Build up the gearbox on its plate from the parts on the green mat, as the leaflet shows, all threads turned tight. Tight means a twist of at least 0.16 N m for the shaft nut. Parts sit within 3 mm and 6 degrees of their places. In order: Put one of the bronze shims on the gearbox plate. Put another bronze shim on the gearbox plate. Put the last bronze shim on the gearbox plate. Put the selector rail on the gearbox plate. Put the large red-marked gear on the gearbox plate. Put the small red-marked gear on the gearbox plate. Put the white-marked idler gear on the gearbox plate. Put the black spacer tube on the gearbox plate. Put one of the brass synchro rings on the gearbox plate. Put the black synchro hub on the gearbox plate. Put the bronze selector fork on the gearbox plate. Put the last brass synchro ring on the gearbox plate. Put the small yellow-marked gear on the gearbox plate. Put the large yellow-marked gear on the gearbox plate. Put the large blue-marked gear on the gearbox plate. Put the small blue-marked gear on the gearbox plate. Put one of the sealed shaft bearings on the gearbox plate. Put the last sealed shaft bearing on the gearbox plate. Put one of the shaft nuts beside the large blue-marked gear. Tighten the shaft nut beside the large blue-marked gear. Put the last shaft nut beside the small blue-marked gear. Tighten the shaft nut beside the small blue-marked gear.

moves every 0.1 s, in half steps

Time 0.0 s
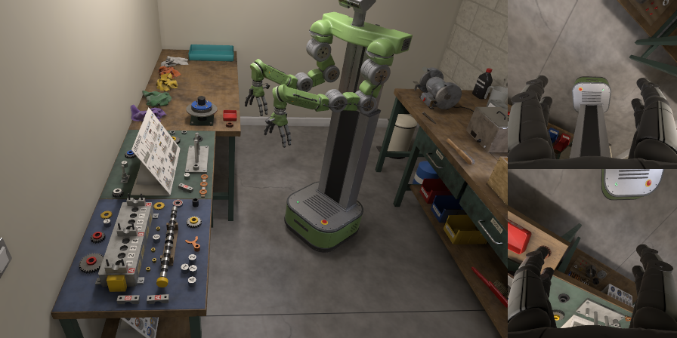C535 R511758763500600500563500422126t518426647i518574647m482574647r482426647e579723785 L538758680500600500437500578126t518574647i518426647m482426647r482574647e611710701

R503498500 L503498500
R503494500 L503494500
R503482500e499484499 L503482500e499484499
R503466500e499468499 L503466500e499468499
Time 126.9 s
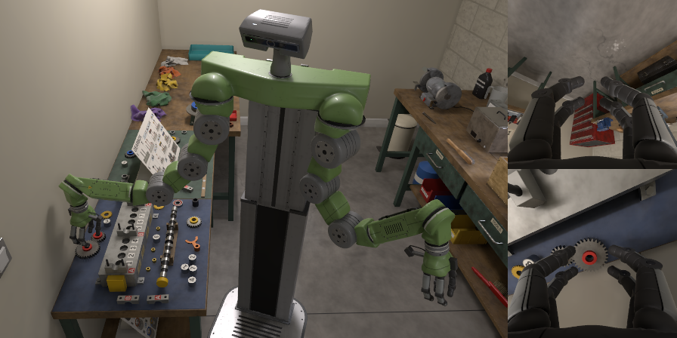C535 R346781514502600499471500404048t519468647i518532647m482532647r482468647e423718517 L639723416527593473570500571023t519519647i518480646m482480647r482520647e582718473

R492542512
R497524506
hold
hold
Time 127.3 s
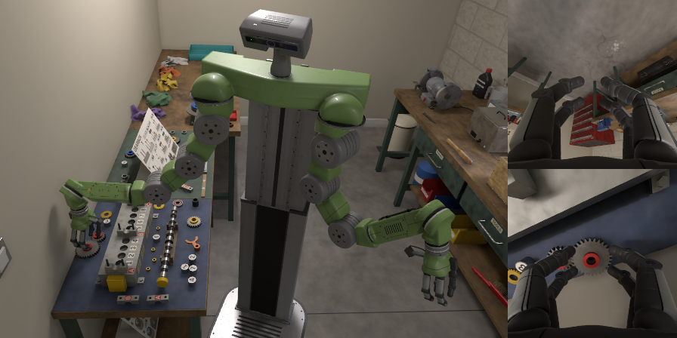C535 R345786515502600499471500404048t519468647i518532647m482532647r482468647e421717517 L639724416527593473570500571023t519519647i518480646m482480647r482520647e582718473

hold
hold
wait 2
R503498500
hold
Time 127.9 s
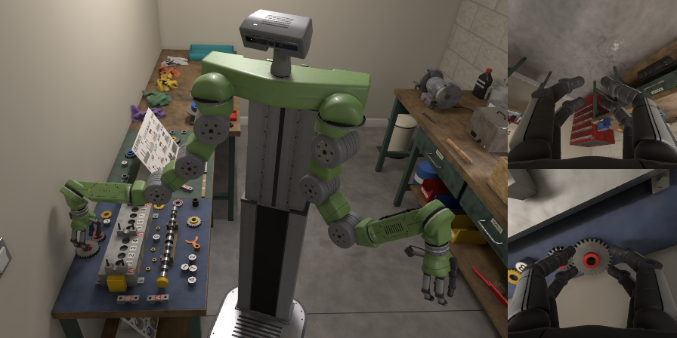C535 R345786515501600499471500404048t519468647i518532647m482532647r482468647e421717517 L639724416527593473570500571023t519519647i518480646m482480647r482520647e582718473

hold
hold
R496516504
R493532507
R495540507
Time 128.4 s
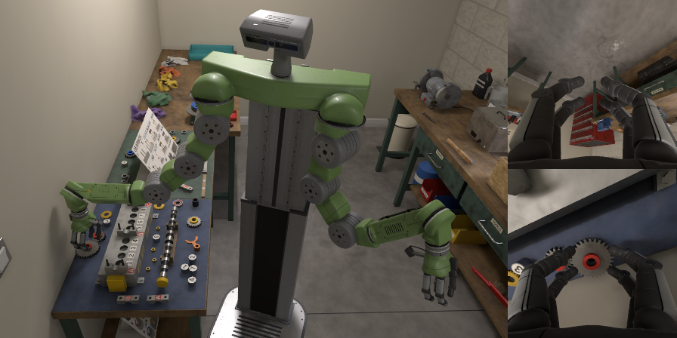C535 R344789515502600499471500404048t519468647i518532647m482532647r482468647e420716517 L639724416527593473570500571023t519519647i518480646m482480647r482520647e582718473

R495538507500498500500
R498530504
R501520501500500500500
R503510500
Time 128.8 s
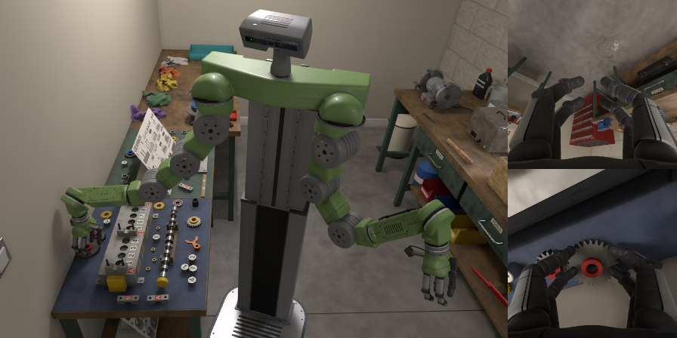C535 R344796516502600500471500404048t519468647i518532647m482532647r482468647e417715518 L639723416527593473570500571023t519519647i518480646m482480647r482520647e582718473

hold
hold
hold
R500500503t500504500i500497500m500497500r500503500
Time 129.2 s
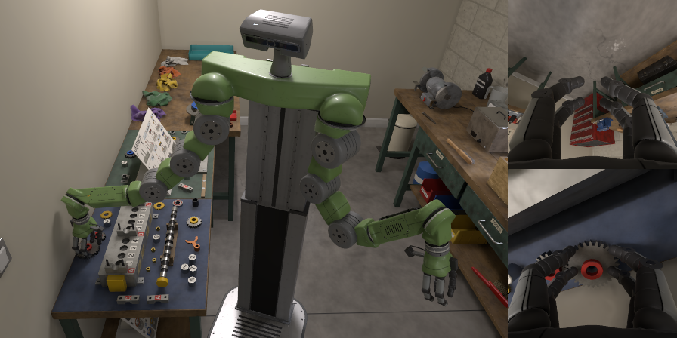C535 R344797516502600500471500404048t519468647i518532647m482532646r482468647e417715517 L639724416527593473570500571023t519519647i518480646m482480647r482520647e582718473

R501502504t500509500i500491500m500492500r500508500
Rt500513500i500488500m500488500r500512500
Rt500513500i500487500m500488500r500512500
Rt500512500i500487500m500488500r500512500
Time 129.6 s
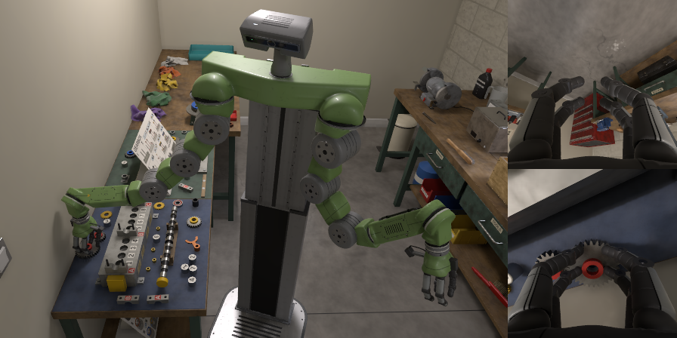C535 R344796516502600500471500404022t519482647i518520647m482525647r482475647e417715518 L639724416527593473570500571023t519519647i518480646m482480647r482520647e582718473

Rt500506500i500494500m500501500r500500499
Rt500504500i500494500m500501499
Rt500504498i500495497m500490497r500510497
Rt500509495i500487493m500481494r500519494
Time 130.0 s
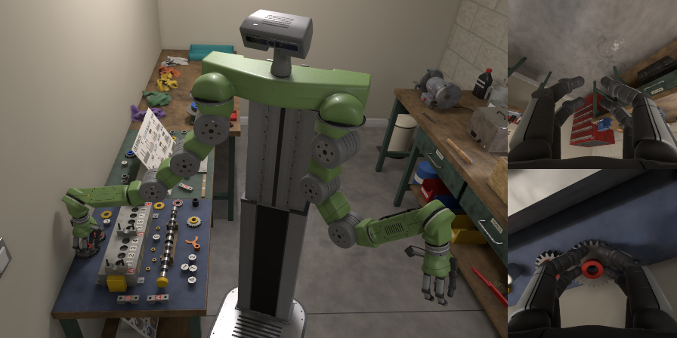C535 R344797516502600500471500404007t519489646i518512646m482524647r482476647e417715518 L639724416527593473570500571023t519519647i518480646m482480647r482520647e582718473

Rt500514492i500480489m500473490r500527490
Rt500512494i500482491m500472489r500528489
Rt500506497i500491496m500476491r500524491
Rt500499500i500501501m500486496r500514496
Rt500494502i500508503m500493499r500507499
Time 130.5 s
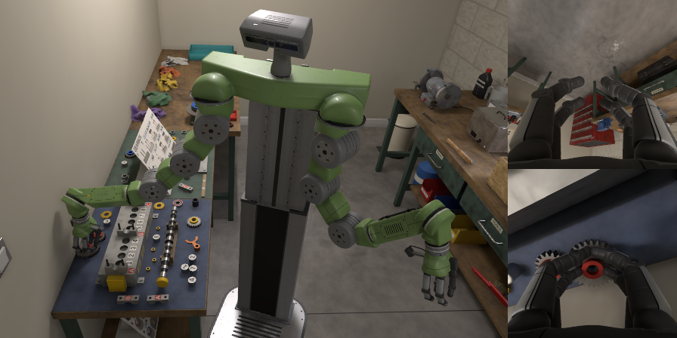C535 R343797516502600500471500404000t519492643i518506643m482524646r482477646e417715518 L639724416527593473570500571023t519519647i518480646m482480647r482520647e582718473

hold
Rt500499500i500502500m500488497r500512497
Rt500508497i500490496m500479493r500521493
Rt500513494i500481491m500471489r500529489
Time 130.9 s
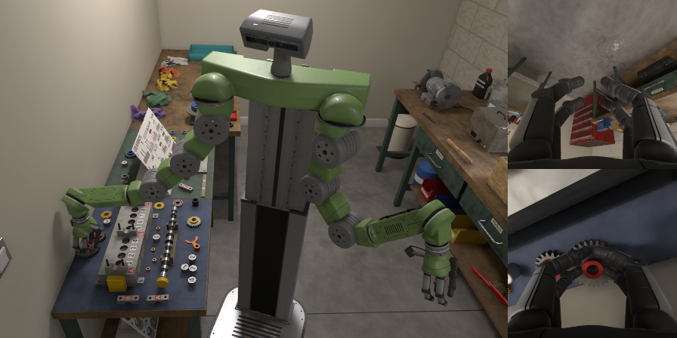C535 R343797516502600500471500404000t519493643i518506642m482524647r482477647e417715518 L639724416527593473570500571023t519519647i518480646m482480647r482520647e582718473

Rt500511495m500472489r500528489
Rt500505498i500493497m500477492r500523492
Rt500498501i500503502m500487497r500513497
Rt500494502i500508503m500493498r500507498
hold
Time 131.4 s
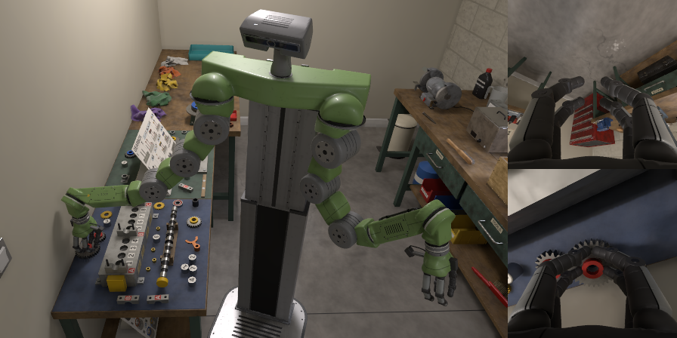C535 R343797516502600500471500404003t519490644i518509644m482524647r482476647e417715518 L639724416527593473570500571023t519519647i518480646m482480647r482520647e582718473

Rt500499500i500502500m500488497r500512497
Rt500508497i500490495m500479493r500521493
Rt500514494i500481491m500471489r500528489
Ri500484492m500472489
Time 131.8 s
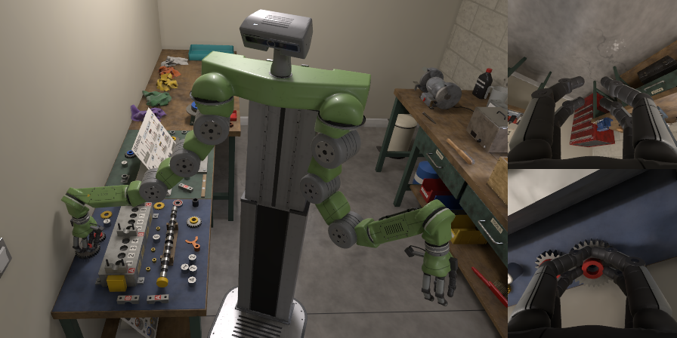C535 R343797516502600500471500404000t519494643i518505642m482524647r482477647e417715518 L639724416527593473570500571023t519519647i518480646m482480647r482520647e582718473

Rt500505498i500493497m500477492r500523492
Rt500497501i500503502m500487497r500513497
Rt500494502i500508503m500493498r500507498
hold
Rt499500500i500501500m500487497r500513497
Rt500508497i500489495m500478493r500522493
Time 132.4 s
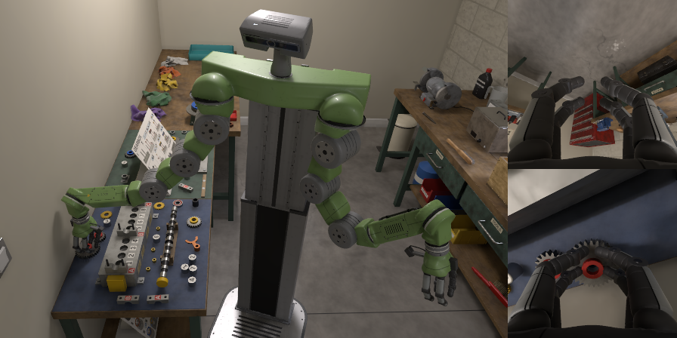C535 R343797516502600500471500404007t519489645i518511644m482524647r482476647e417715518 L639724416527593473570500571023t519519647i518480646m482480647r482520647e582718473

Rt500513494i500482491m500472489r500528489
Rm500472489
Rt500505498i500493497m500477492r500523492
Rt500497501i500503502m500487497r500513497
Rt500494502i500508503m500493498r500507498
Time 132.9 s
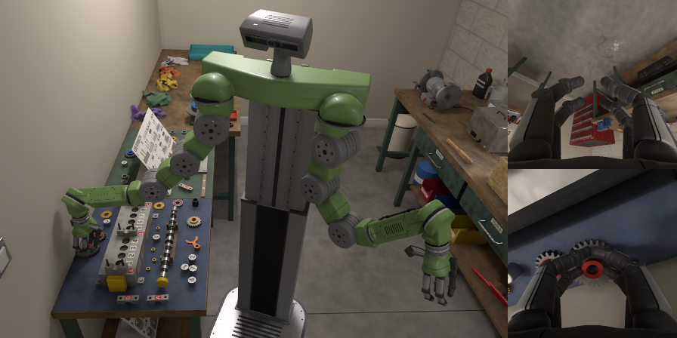C535 R343797516502600500471500404000t519492644i518506643m482524647r482477647e417715518 L639724416527593473570500571023t519519647i518480646m482480647r482520647e582718473

Rt500494502i500508503
Rt500499500i500501500m500487496r500512496
Rt500508496i500489495m500478492r500522492
Rt500514494i500481491m500472489r500528489
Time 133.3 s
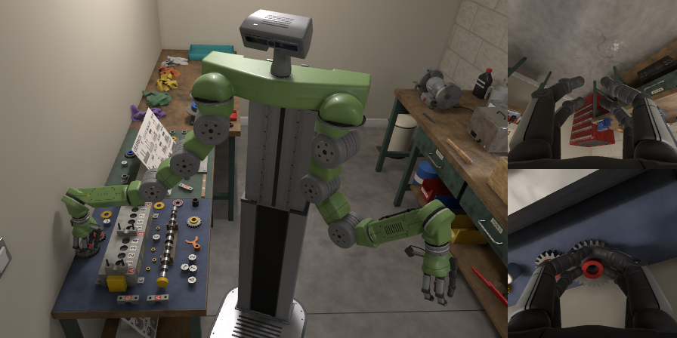C535 R343797516502600500471500404000t519493643i518506642m482524646r482477646e417715518 L639724416527593473570500571023t519519647i518480646m482480647r482520647e582718473

Rt500511495
Rt500505498i500493497m500477492r500523492
R504498499t500497501i500503502m500487497r500512497
R504492496t500494503i500508504m500493499r500507499
R505490487t500494502i500508503
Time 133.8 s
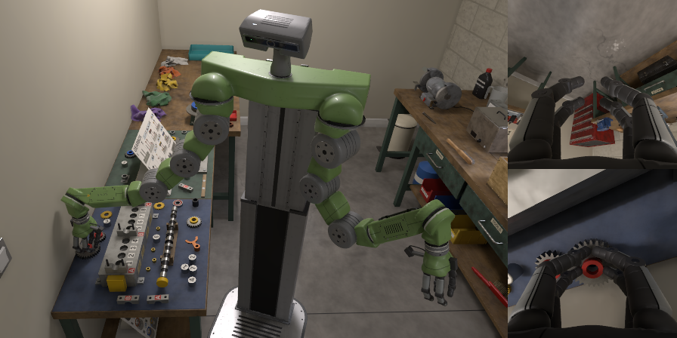C535 R344796515502600500471500404003t519490645i518509644m482524647r482476647e417715518 L639723416527593473570500571023t519519647i518480646m482480647r482520647e582718473

R506492473t500499500i500502500m500488497r500512497
R508494461t500508496i500489495m500480493r500522492
R509498454t500507497i500490496m500485495r500520493
R511502444t500502500i500498499m500494498r500513496
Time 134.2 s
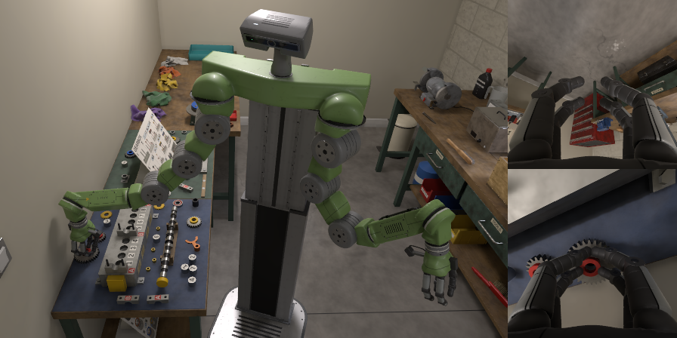C535 R345795508502600500471501404000t519493643i518506642m482515645r482477647e418716515 L639724416527593473570500571023t519519647i518480646m482480647r482520647e582718473

R512504433t500497502i500504502m500498500r500510498
R512504418t500496502i500506503m500504502r500506499
R513502410t500499501i500501501m500502501r500507499
R516504404t500506497i500492496m500493497r500516494
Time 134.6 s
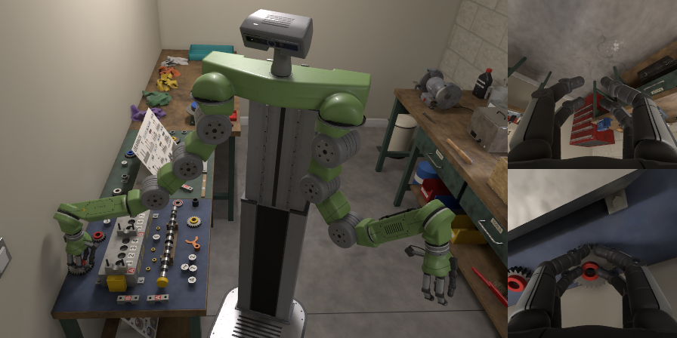C535 R347795491502600500471501404003t519490645i518509644m482512644r482477647e419715508 L639724416527593473570500571023t519519647i518480646m482480647r482520647e582718473

R516504404t500508497i500489495m500492497r500520493
R513500404t500507497i500490495m500492496r500521492
R510498404t500505499i500494498m500497499r500516495
R516500413t500497502i500504503m500507504r500495503
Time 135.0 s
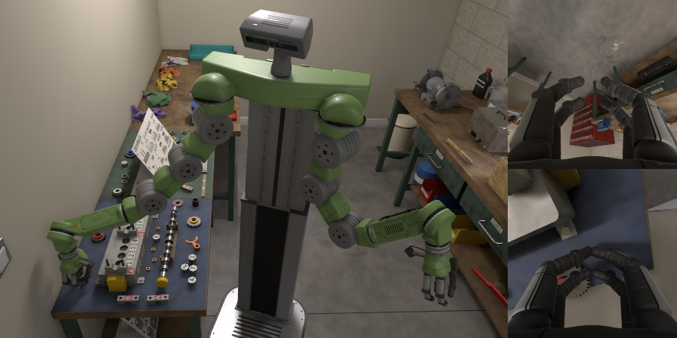C535 R350796470502600500471501404000t519494644i518506643m482507642r482493642e418713499 L639724416527593474570500571023t519519647i518480646m482480647r482520647e582718473

R516498423t500493503i500508504m500508505r500493505
R516500443t500495502i500505503m500506504
R511504468t500496501i500504502m500501502r500498502
R505504487t500499501
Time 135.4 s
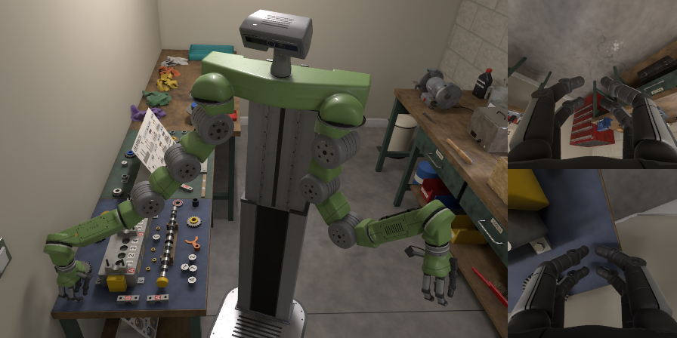C535 R352796460502600500471501404008t519488646i518512646m482513646r482487646e417710492 L639724416527593473570500571023t519519647i518480646m482480647r482520647e582718473

hold
R501500501
hold
hold
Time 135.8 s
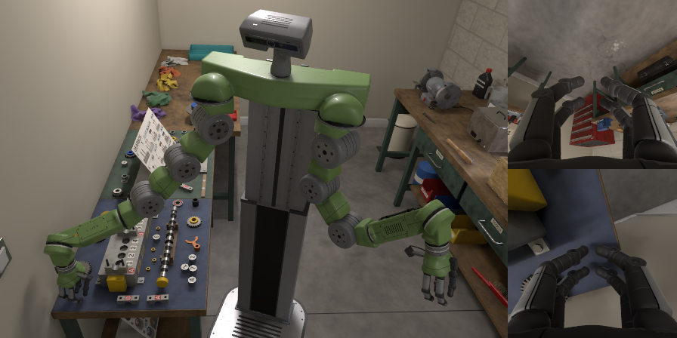C535 R352797459502600500471500404009t519487647i518512647m482512646r482487646e417709492 L639724416527593473570500571023t519519647i518480646m482480647r482520647e582718473

R501478501t500495499i500506500m500506500r500495500
R501456504t500489499i500511500m500511500r500489500
R493440522501498504500t500485500i500516500m500516500r500484500
R484434545501496507500t500483500i500518500m500518500r500482500
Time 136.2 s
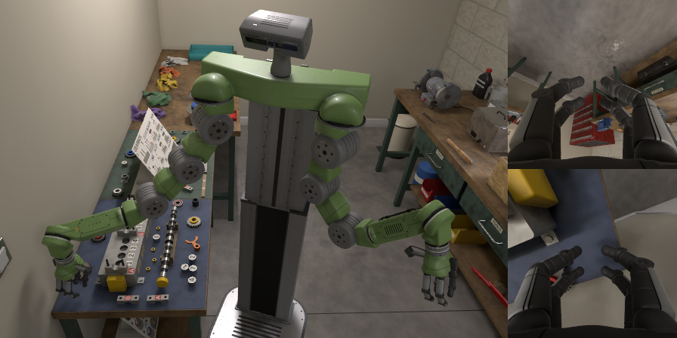C535 R351787462500600500472500404033t519475647i518524647m482524646r482476646e420712494 L639724416527593474570500571023t519519647i518480646m482480647r482520647e582718473

R476442563502488509500t500482500i500519500m500519500r500481500
R472454574504480510500t500482500i500519500m500519500r500481500
R472472574502474509500t500482500i500519500m500519500r500481500
R476488565501470507500t500482500i500519500m500519500r500481500
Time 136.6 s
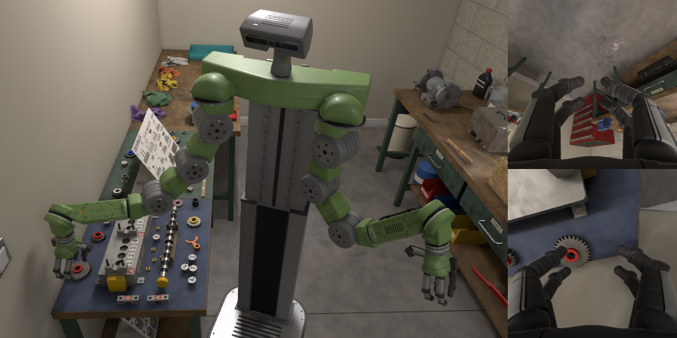C535 R345779477493600500488499401078t519453647i518546647m482546647r482453647e422715501 L639724416527593473570500571023t519519647i518480646m482480647r482520647e582718473

R477506564501470504500t500484500i500517500m500517500r500483500
R480522564501472501500
R486534550501482499500
R494534532500492497500
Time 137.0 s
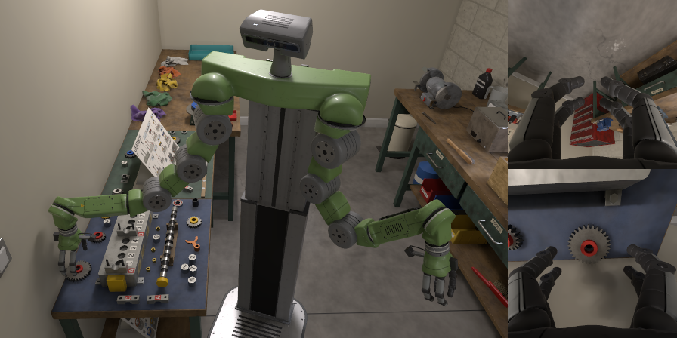C535 R341784488493600499505500400104t519440647i518560647m482560647r482440647e421716507 L639724416527593473570500571023t519519647i518480646m482480647r482520647e582718473

R499520514
hold
R501498501
R501498501
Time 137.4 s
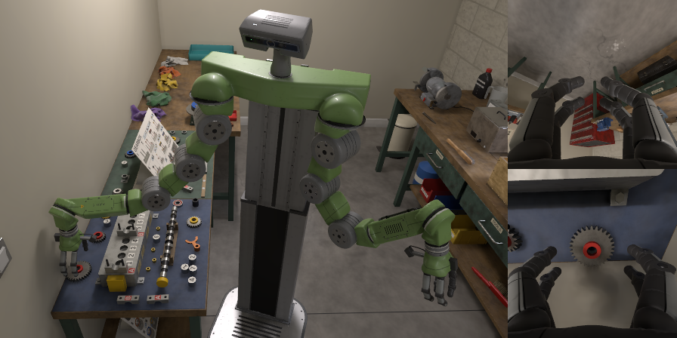C535 R341786489493600499505500400105t519440647i518560647m482560647r482440647e420715507 L639724416527593473570500571023t519519647i518480646m482480647r482520647e582718473

R501502501
R499518501
R499534501501498501500
R499546501
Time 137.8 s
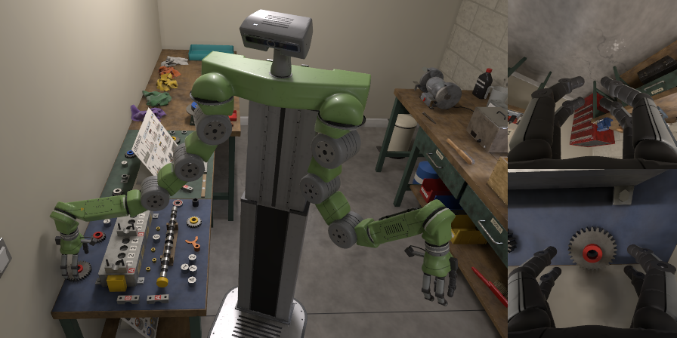C535 R341792489493600500506500400105t519440647i518560647m482560647r482440647e419715507 L639724416527593473570500571023t519519647i518480646m482480647r482520647e582718473

R499550501
R499542501
R500528503
R501514501
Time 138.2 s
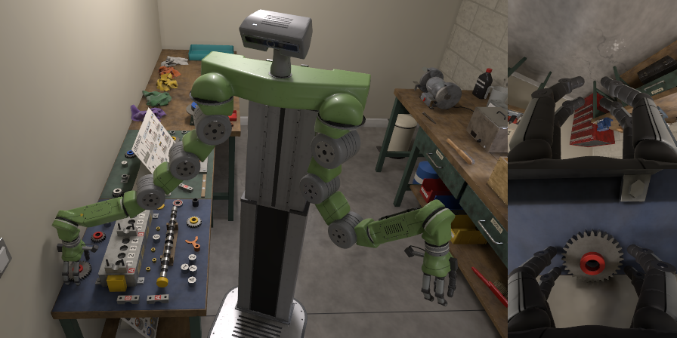C535 R340800490493600500506500400105t519440647i518560647m482560647r482440647e416713506 L639724416527593473570500571023t519519647i518480646m482480647r482520647e582718473

hold
hold
hold
Rt500504500i500499500m500498500r500502500
Rt500510500i500493500m500492500r500508500
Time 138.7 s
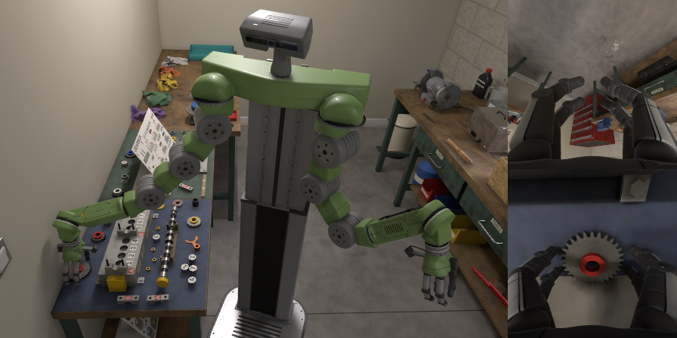C535 R340800489493600500506500400102t519442647i518560647m482559647r482440647e416713506 L639724416527593473570500571023t519519647i518480646m482480647r482520647e582718473

Rt500513500i500489500m500489500r500511500
Rt500509500i500489500m500489500r500512500
Rt500498500i500488500m500489500r500512500
Rt500492500i500488500m500501500r500499500
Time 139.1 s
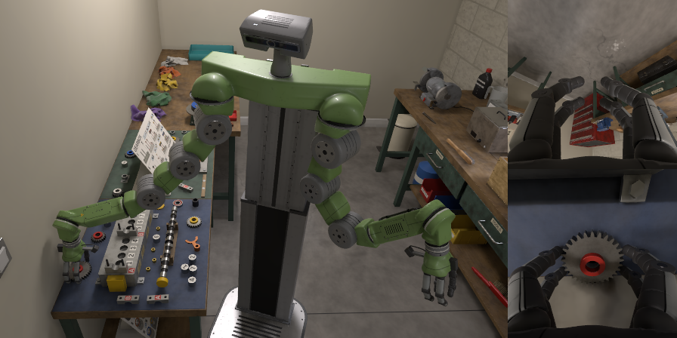C535 R340800489493600499506500400088t519448647i518551646m482551647r482450647e416713506 L639724416527593473570500571023t519519647i518480646m482480647r482520647e582718473

Ri500494500
Rt500511500i500482500m500482499r500519499
Rt500528498i500464495m500462494r500539494
Rt500537495i500450488m500449487r500553487
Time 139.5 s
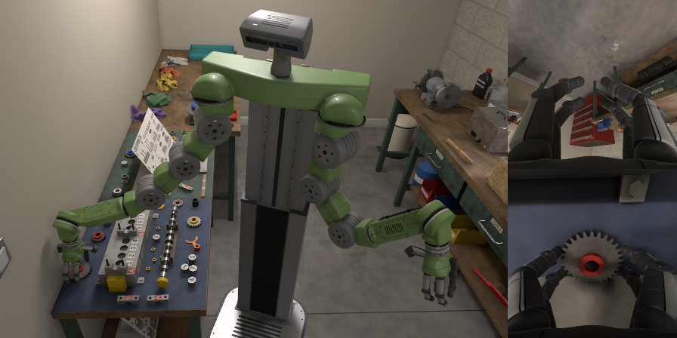C535 R340800489493600499506500400081t519450647i518547646m482548647r482452647e416713506 L639724416527593473570500571023t519519647i518480646m482480647r482520647e582718473

R503498503r500550487
R501490504m500450487
R501478501
R503456500500502503500
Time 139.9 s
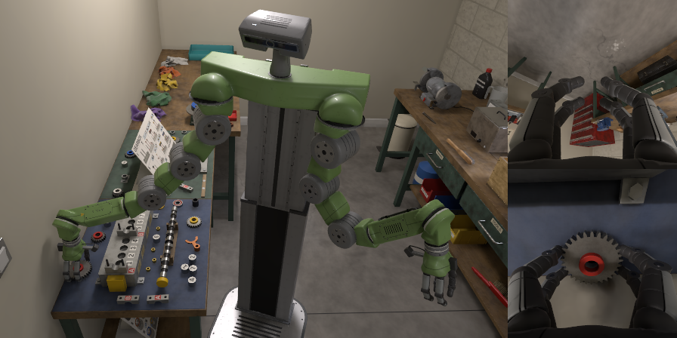C535 R341798490493600500506500400079t520451647i518545647m482548647r482453647e417714507 L638723416527593473570500571023t519519647i518480646m482480647r482520647e582718473

R511436501500504503500i500455488
R531420502500510506500
R548402502500518508500
R563398505501522510500
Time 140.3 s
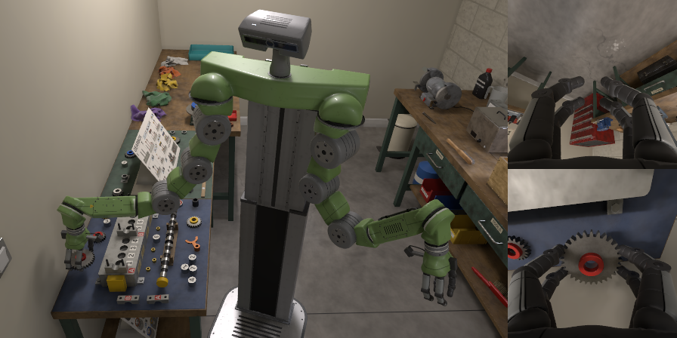C535 R348781490488599501496500400075t522453647i518545647m482547647r482452647e428720508 L639723416527593473570500571023t519519647i518480646m482480647r482520647e582718473

R569402505501526510500
R576408507502528509500
R576410509502528509500i501455488m501450486r501549487
R579414509501530507500
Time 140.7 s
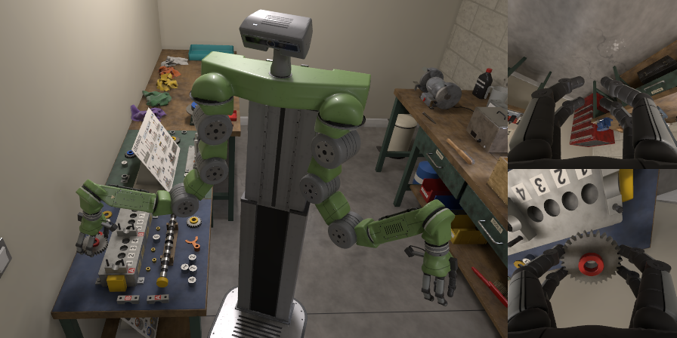C535 R364762492482598505476500403075t522453647i518545647m482547647r482452647e443725510 L639723416527593473570500571023t519519647i518480646m482480647r482520647e582718473

R579414512501530507500
R580416517501530504500t496528496i501455488m501450486r501549487
R577422522501528501500i501455488m501450486r501549487
R561436523501524499500i502455488m502451486r502549487
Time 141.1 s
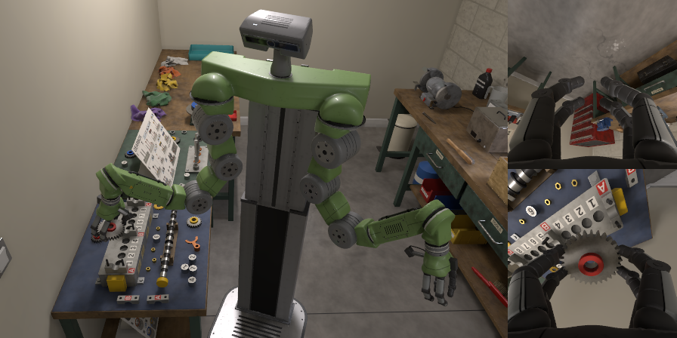C535 R380746495480597509456500410075t521453647i518544647m482547647r482452647e455723513 L639724416527593473570500571023t519519647i518480646m482480647r482520647e582718473

R543452520500518497500i502455488m502451486r502549487
R522472512i502455488m502451486r502549487e518472505
Ri502455488m502451486r502549487e508484503
R500498503i502455488m502451486r502549487
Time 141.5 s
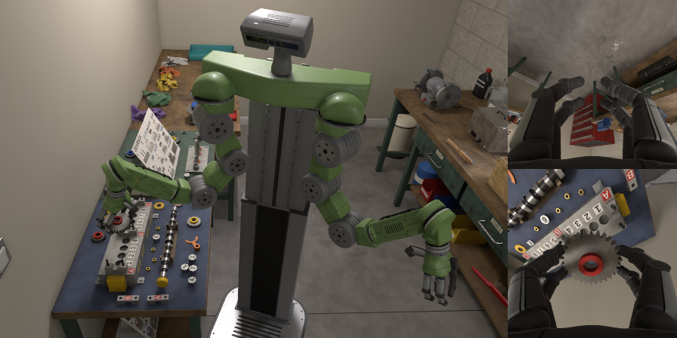C535 R384742497482598510451500413075t521453647i518544647m482547647r482452647e459718514 L639724416526593473570500571023t519519647i518480646m482480647r482520647e582717473

Ri502455488m502451486r502549487
Ri502456488m502451486r502549487
Ri503456488m503451486r503549487
Ri503455488m503451486r503549487
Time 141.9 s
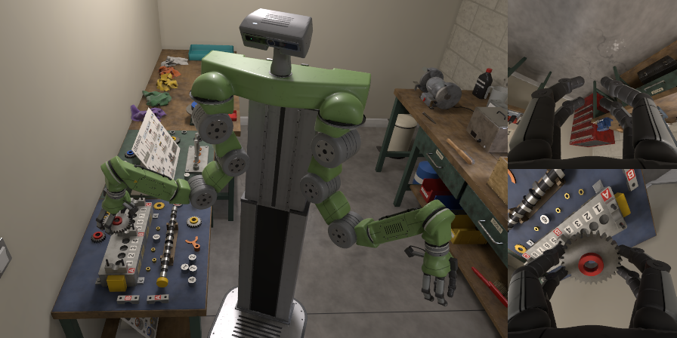C535 R384742497482598511451500413075t521453647i518544647m482547647r482452647e459718514 L639724416527593473570500571023t519519647i518480646m482480647r482520647e582717473

R503496503i503455488m503451486r503549487
R503496503i503456488m503451486r503549487
Ri503456488m503451486r503549487
Ri503456488m503451486r503549487
Ri503456488m503451486r503549487
Ri504456488m503451486r503549487 B497499497
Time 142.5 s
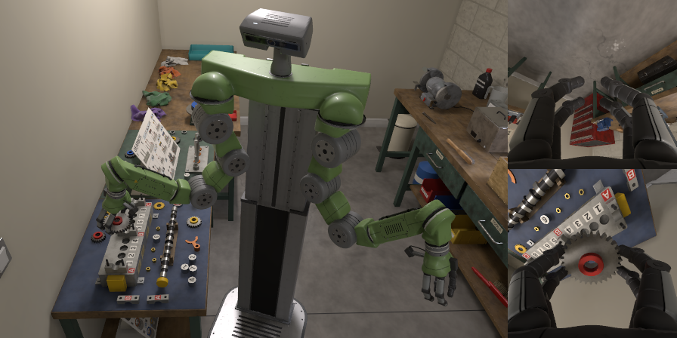C535 R384742497482598511451500413075t521453647i518544647m482547647r482452647e459718514 L639724416527593473570500571023t519519647i518480646m482480647r482520647e582717473

Ri504456488m504451486r504549487 B490498487
Ri504455488m504451486r504549487 B479496472
Ri504455487m504451486r504549486 B468493457
Ri504455487m504451486r504549486 B459491446
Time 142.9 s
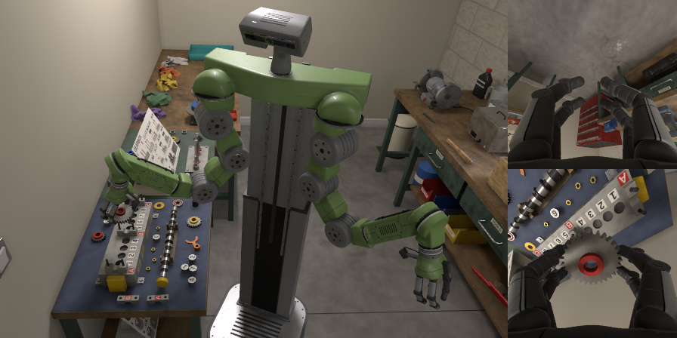C535 R384742514482598513445501417075t521453647i518544647m482547647r482452647e459718528 L631724414524593472576500565023t519519647i518480646m482480647r482520647e579717477

Ri504456488m504451486r504549487 B452491437
R500498508i504456488m504451486r504549487 B447490430
Ri504456488m504451486r504549487 B445490427
Ri505456487m505451486r505549486 B445490427
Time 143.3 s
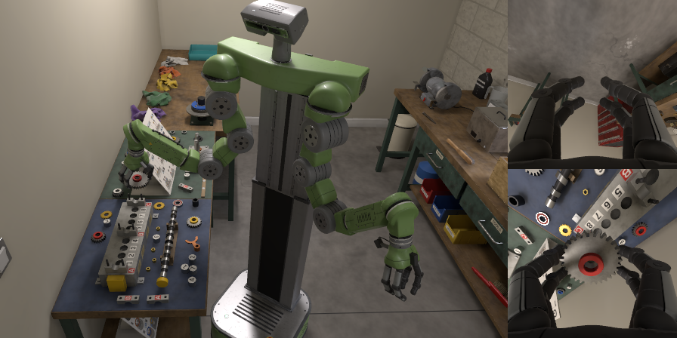C535 R388742568486598515429500430075t521453647i518544647m482547647r482452647e464718563 L610723419518593467587500549023t519519647i518480646m482480647r482520647e571717489

Rt496528496i505456487m505451486r505549486 B448491430
Ri505456487m505451486r505549486 B452491436
Ri505456488m505451486r505549487 B459492445
Ri505456487m505451486r505549487 B467493457
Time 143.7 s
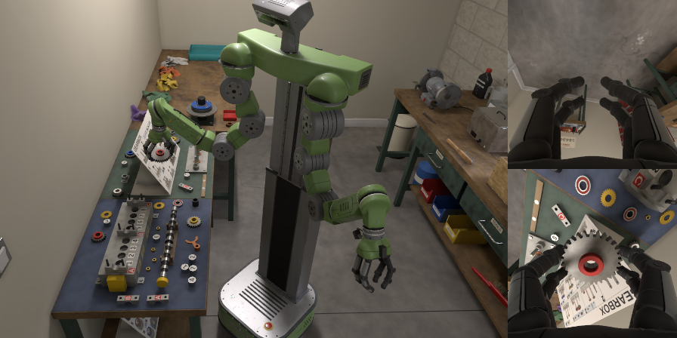C535 R402742614489598517417500445075t521453647i518544647m482547647r482452647e476718594 L591723425512593464595500531023t519519647i518480646m482480647r482520647e567717501

Ri505456487m505451486r505549486 B478495470
Ri505456487m505451486r505549486 B489498484
Ri506456487m505451486r505549486 B497497492
Ri506456487m506451486r506549486 B500489486
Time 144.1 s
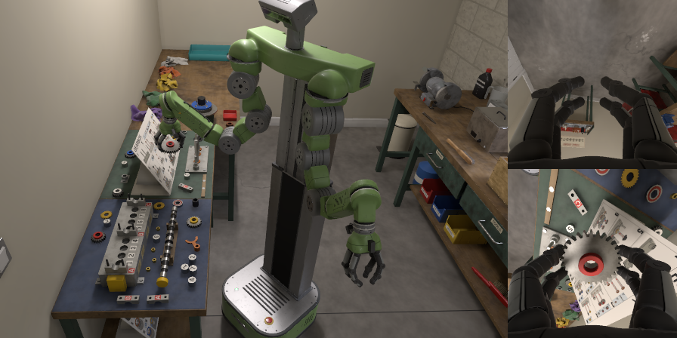C535 R408742628489598518413500450075t521453647i518544647m482547647r482452647e480718604 L585723428509593463597500525023t519519647i518480646m482480647r482520647e565717504

Rt495529496i506456487m506451486r506549486 B499478472
Ri506456487m506451486r506549486 B496467457
Ri506456487m506451486r506549487 B494458445
Ri506456487m506451486r506549486 B493450436
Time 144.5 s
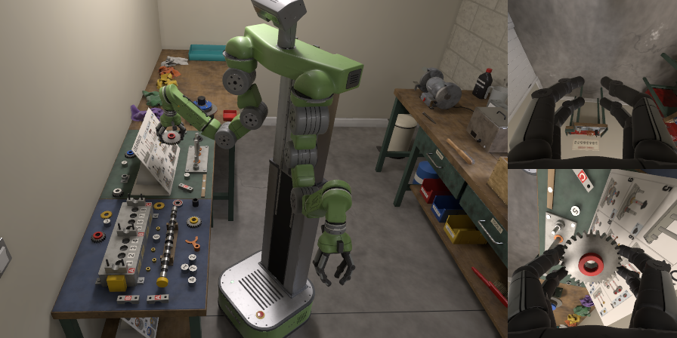C535 R407741651492598520408501461075t521453647i518544647m482547647r482452647e476718621 L559725431505593463599500514023t519519647i518480646m482480647r482520647e548717513

Ri506456487m506451486r506549486 B492446430
Ri506456487m506451486r506549486 B491445427
Ri507456487m506451486r506549486 B491446427
Ri507456487m507451486r507549486 B492448431
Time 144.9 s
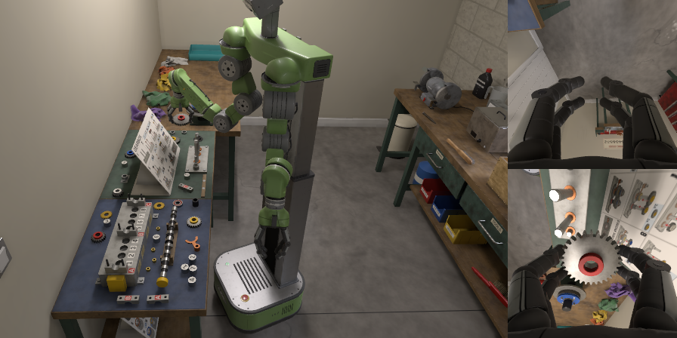C535 R412742700497598520402500481075t521453647i518544647m482547647r482452647e474718654 L514723453497593462600500492023t519519647i518480646m482480647r482520647e522717532

Ri507456487m507451486r507549486 B494453437
Ri507456487m507451486r507549486 B495460446
Ri507456487m507451486r507549486 B496469458
Ri507456487m507451486r507549486 B497479472
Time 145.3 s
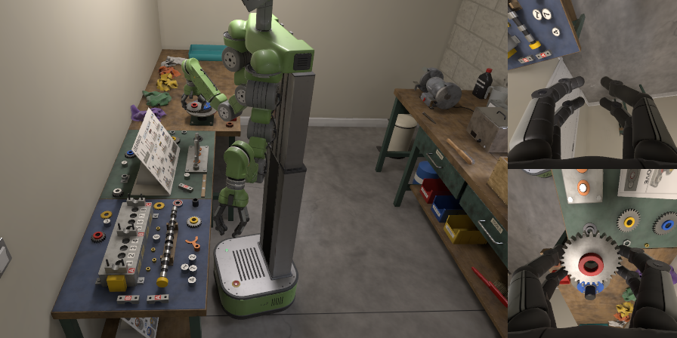C535 R424743735500598520400500498075t521453647i518544647m482547647r482452647e477718678 L484723475491593463597500476023t519519647i518480646m482480647r482520647e504717551

Ri507456487m507451486r507549486 B499490486
Ri507456487m507451486r507549486
Ri507456487m507451486r507549486
Ri508456487m507451486r508549486
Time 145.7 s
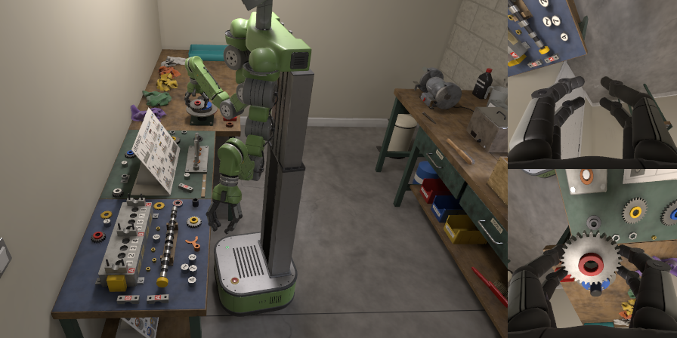C535 R427742738500598521400500500075t521453647i518544647m482547647r482452647e478718682 L480724476490593464596500473023t519519647i518480646m482480647r482520647e502717553

Ri508456487m508451486r508549486
Ri508456487m508451486r508549486
Ri508456487m508451486r508549486
Ri508456487m508451486r508549486
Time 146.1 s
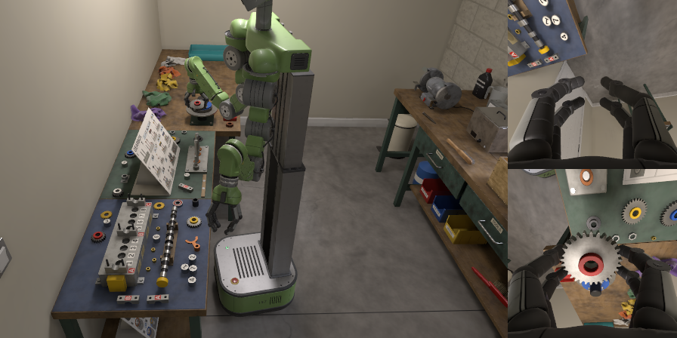C535 R427742739500598521400500500075t521453647i518544647m482547647r482452647e478718682 L480724477490593464596500473023t519519647i518480646m482480647r482520647e502717554

Ri508456487m508451486r508549487
Ri508456487m508451486r508549487
Ri508456487m508451486r508549486
R508502503497504500500i509456487m508451486r508549486
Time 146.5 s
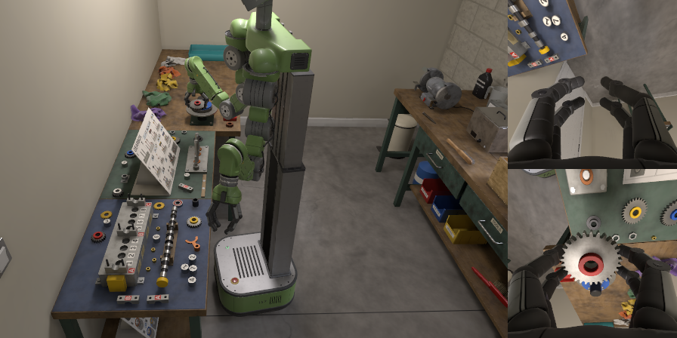C535 R427742738500598521400500500075t521453647i518544647m482547647r482452647e478718682 L480724477490593464596500473023t519519647i518480646m482480647r482520647e502717554

R517514509492512500500i509456487m509451486r509549486
R527532521486520502500i509456487m509451486r509549486e504498507
R537552532480524502500i509456487m509451486r509549486e505500512
R542568543480520502500i509456487m509451486r509549486e502508517
